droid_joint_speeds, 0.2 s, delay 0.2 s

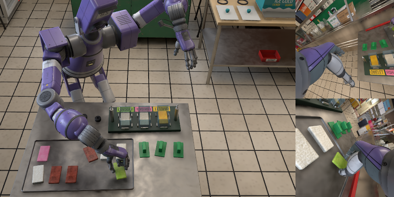R joints 111 28 -67 51 93 -60 -68, 730 -154 861, 36 -9 -93, 24 97 0, 25, tips 15 18 124, 15 73 125, 6 43 70, -10 41 62. L joints 20 123 39 105 107 -70 35, 501 294 1132, 0 0 -100, -100 0 0, 96, tips 15 12 123, 21 -106 124, 4 -106 125, -13 -107 122. Torso joints 316. Base. Camera 1419 -445 2019, -61 37 -70, 50 87 3

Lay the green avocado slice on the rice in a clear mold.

[0.04, 0.41, -0.16, 1.42, -0.62, 0.07, 1.44, 0.90, -0.007, 0.002, 0.002, 0.000, 0.000, 0.000, 0.000, 0.000, -0.005, 0.000, 0.000, -0.007, 0.00, 0.00, 0.00, 0.00, 0.00, 0.00, 0.00, 0.00, 0.000, 0.000, 0.000, 0.000, 0.000, 0.000, 0.000, 0.000, 0.000, 0.000, 0.000, 0.000, 0.000, 0.000, 0.000, 0.00]
